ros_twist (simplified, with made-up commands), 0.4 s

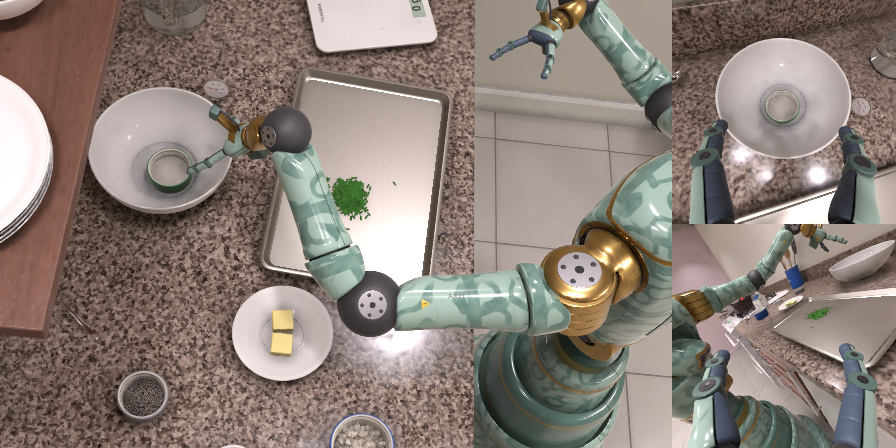R 382 -101 128, -18 98 -9, 91 13 -39, 83, tips 0 -50 96, 0 49 97. L 544 397 160, 63 28 -72, 41 -91 0, 83, tips 0 50 96, 0 -50 97. Camera -59 804 1337, 30 -35 -89, -64 -76 9

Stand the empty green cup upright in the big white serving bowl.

right_twist: {linear: {x: 0.000, y: 0.000, z: 0.000}, angular: {x: 0.00, y: 0.00, z: 0.00}}
right_gripper: {position: 0.083}
right_thumb: {thumb_x: 0.000, thumb_y: 0.000, thumb_z: 0.000}
right_index: {index_x: 0.000, index_y: 0.000, index_z: 0.000}
left_twist: {linear: {x: -0.020, y: -0.008, z: 0.026}, angular: {x: 0.00, y: 0.00, z: 0.00}}
left_gripper: {position: 0.083}
left_thumb: {thumb_x: 0.000, thumb_y: 0.000, thumb_z: 0.000}
left_index: {index_x: 0.000, index_y: 0.000, index_z: 0.000}
